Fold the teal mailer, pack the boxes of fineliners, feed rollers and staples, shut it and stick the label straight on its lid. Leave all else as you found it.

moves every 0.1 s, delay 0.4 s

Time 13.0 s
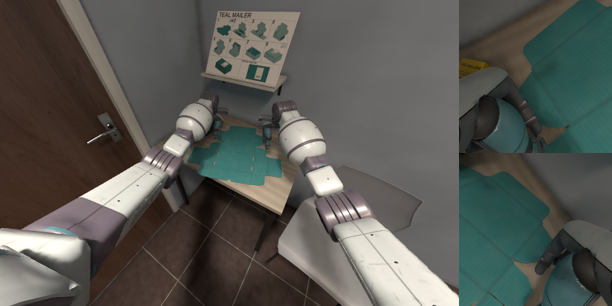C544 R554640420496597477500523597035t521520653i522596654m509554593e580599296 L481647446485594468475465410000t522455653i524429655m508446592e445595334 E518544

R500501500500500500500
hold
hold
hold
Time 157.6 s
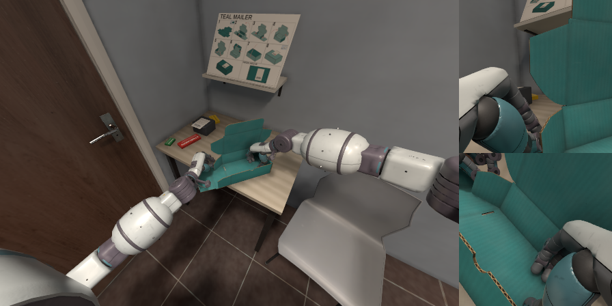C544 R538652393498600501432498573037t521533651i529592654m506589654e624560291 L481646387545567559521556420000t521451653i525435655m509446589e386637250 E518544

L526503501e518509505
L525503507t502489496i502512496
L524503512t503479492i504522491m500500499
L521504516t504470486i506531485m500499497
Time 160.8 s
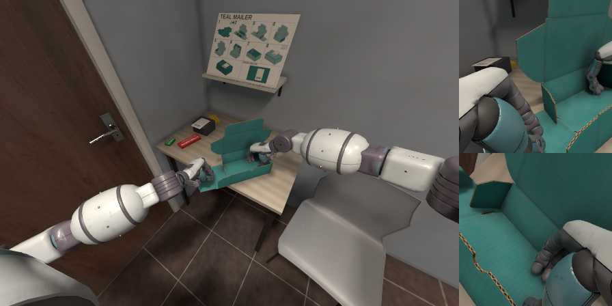C544 R538652393498600501432498573037t521533651i529592654m506589654e624560291 L480644363547586520500523403000t521453653i525434656m509445593e359611262 E518544

L518505469t502484494i503519493
L527505475t501492497i502509497m500500496
L533504488t501499500i501501500m500500496e523531505
L535503503t501500500i501498501m500500496
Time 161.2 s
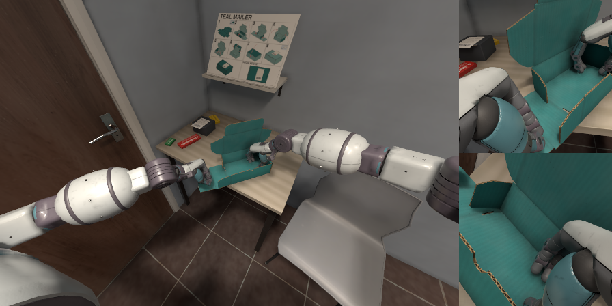C544 R538652393498600501432498573037t521533651i529592654m506589654e624560291 L479643353544590496487502401000t521451653i525435655m509445593e351593273 E518544

L534503513m500500498
L531503519t500497498i500501499m500501501
L520502520t501493497i501507497
L500502519t502486495i502514495m500500498
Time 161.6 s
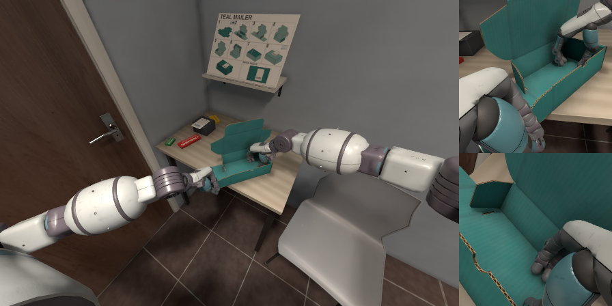C544 R538652393499600501432498573037t521533651i529592654m506589654e624560291 L490643344544590494486500401000t521452653i526437655m509445587e356601272 E518544

L486502518t501494498i501506498m500500496
L483502521t500499500i499501500
L489502525i499500500m500499498
L495502528m500499500
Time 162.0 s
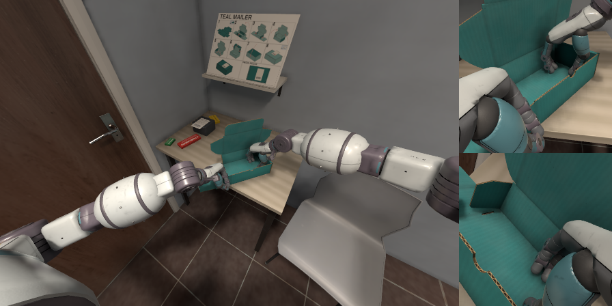C544 R538652393498600501432498573037t521533651i529592654m506589654e624560291 L500643350543590494486500401000t521451652i526436655m509446587e368612279 E518544

L500503529499500500500m500500501e506497513
L505503529m500500502
L509502528
L512502526m500500501
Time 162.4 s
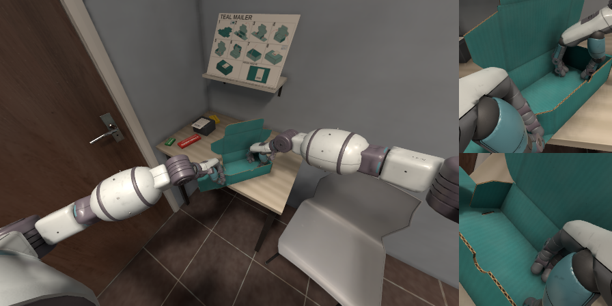C544 R538652393499600501432498573037t521533651i529592654m506589654e624560291 L494643358543590494486500401000t520452653i526436655m509445583e366608280 E518544

L516503522
L521503518
L525503511
L526503505m500500501
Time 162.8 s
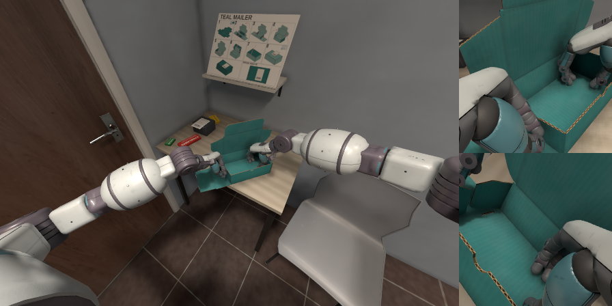C544 R538653393499600501432498573037t521533651i529592654m506589654e624560291 L496644368543590493486500401000t520452653i526435655m509445584e369608286 E518544

L522503501
L513503501
L499503502t502489496i502511496
L483503503t504477491i504524490m500500499
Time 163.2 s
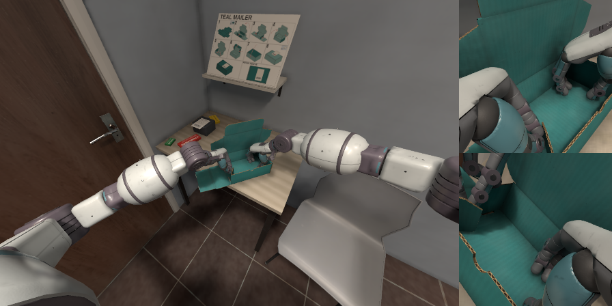C544 R538653393499600501432498573037t521533651i529592654m506589654e624560291 L504643373543590494486500401000t520452653i526435655m509445585e378613291 E518544

L472503503t505467485i506533483m500500497e473483491
L467502502m500500496
L468501501m500500496
L468502500i507532483m500499497
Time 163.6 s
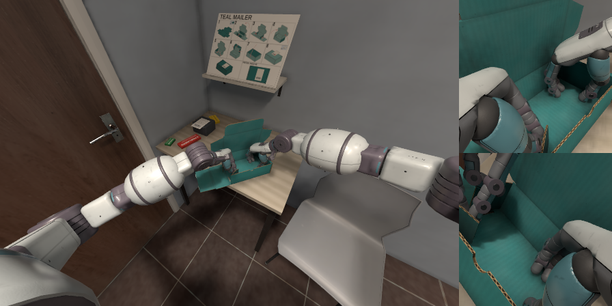C544 R538652393498600501432498573037t521533651i529592654m506589654e624560291 L506643372543590494486500401000t520450652i526437655m509446585e380615291 E518544

L474502500t506475489i506526487m500500497
L486502501t505482492i504519491m500499497
Lt504489495i503511495m500499497
Lt503497498i502504498m500499497
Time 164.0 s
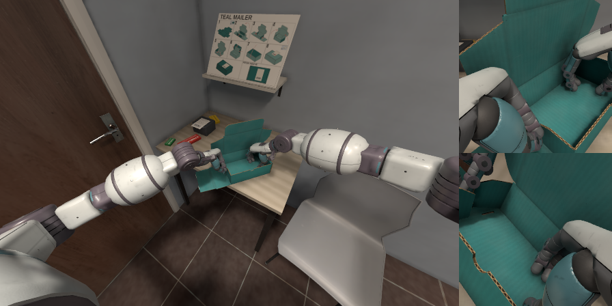C544 R538653393498600501432498573037t521533651i529592654m506589654e624560291 L494643372543590494486500401000t518448652i525437654m509445581e371609288 E518544

Lt502502500i501499501m500499498
Li500499501m500500502
L498504499502497499500t501503500i500498501m500501504
L494507489507492497500t501510501i500490502m500501507
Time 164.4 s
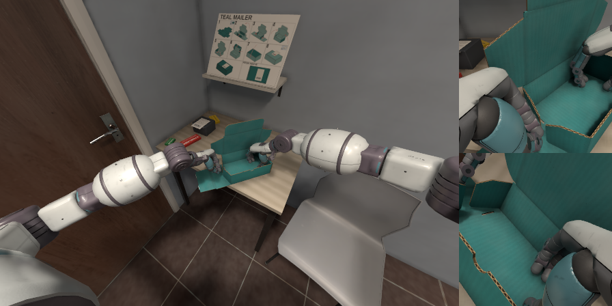C544 R538653393498600501432498573037t521533651i529592654m506589654e624560291 L489643371543590494486500401000t518449651i526436654m509444577e365604285 E518544

L490510479511488496500t501519501i498479502m500503510
L489510475512486495500t501520501i497477501m500500509
L489509476513485495500i496481500m500500508
L489510476513485495500t500506500i497488498m500499506e506534436
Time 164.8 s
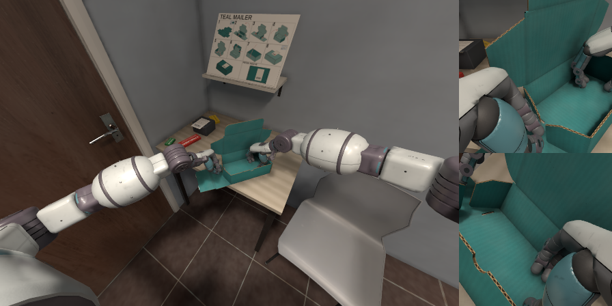C544 R538653393498600501432498573037t521533651i529592654m506589654e624560291 L488643370544590497489502401000t520452651i527434656m509444579e365604284 E518544

L489510476513485495500t500501500i499498497e513536430
L490510476513485494500e522538424
L490510476513484494500t500499501e531537418
L490511476513484495500i500501500
